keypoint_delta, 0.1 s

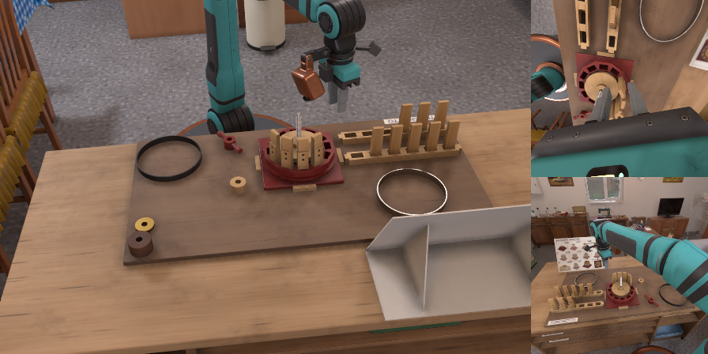R 138 817 1184, 0 100 -1, 44 -1 -90, 30. Camera 1049, -3 66 75, 100 4 0

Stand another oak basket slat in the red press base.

R553529518509499506493499499
